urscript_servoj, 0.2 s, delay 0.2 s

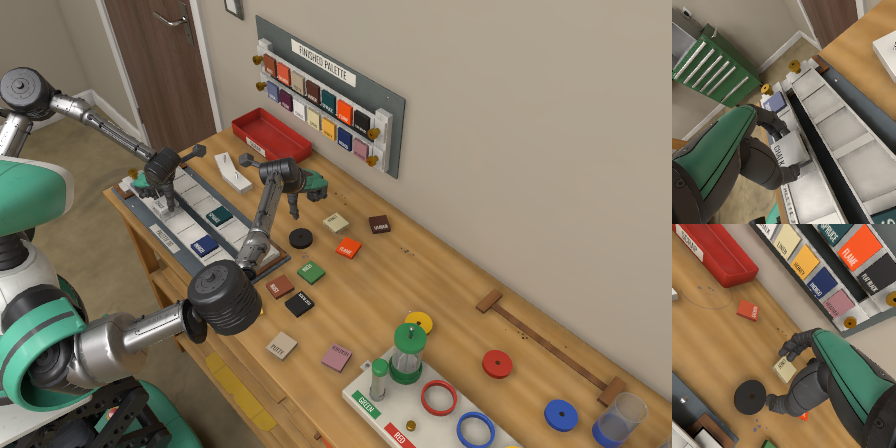R joints 128 33 -113 80 94 -52 31, 677 -117 104, 0 0 -100, 96 29 0, 59, tips 15 10 124, 24 84 126, 7 84 125, -10 41 66, -21 39 60. L joints 140 30 -122 113 104 -104 160, 450 169 63, -1 0 -100, 1 -100 0, 41, tips 15 -18 124, 23 -74 125, 7 -75 125, -10 -43 56, -22 -42 51. Torso joints 160. Base. Camera 103 -862 1042, 46 50 -73, 74 -68 -1
servoj([2.2420, 0.5834, -1.9775, 1.3961, 1.6362, -0.9086, 0.5452]) # right
rq_move(98) # right
set_thumb([0.015, 0.010, 0.124]) # right
set_index([0.024, 0.084, 0.126]) # right
set_middle([0.007, 0.084, 0.125]) # right
set_ring([-0.010, 0.041, 0.066]) # right
set_little([-0.021, 0.039, 0.060]) # right
servoj([2.4471, 0.5207, -2.1275, 1.9673, 1.8087, -1.8149, 2.7927]) # left
rq_move(145) # left
set_thumb([0.015, -0.018, 0.124]) # left
set_index([0.023, -0.074, 0.125]) # left
set_middle([0.007, -0.075, 0.125]) # left
set_ring([-0.010, -0.043, 0.056]) # left
set_little([-0.022, -0.042, 0.051]) # left
set_torso([0.160])
set_base([0.000, 0.000, 0.0000])

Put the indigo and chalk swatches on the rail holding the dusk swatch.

rq_move(99) # right
servoj([2.4341, 0.5236, -2.1326, 1.9828, 1.7906, -1.7959, 2.8047]) # left
rq_move(185) # left
set_thumb([0.017, -0.040, 0.119]) # left
set_index([0.022, -0.062, 0.123]) # left
set_middle([0.006, -0.064, 0.122]) # left
set_little([-0.021, -0.041, 0.051]) # left
set_base([0.000, 0.000, -0.0004])
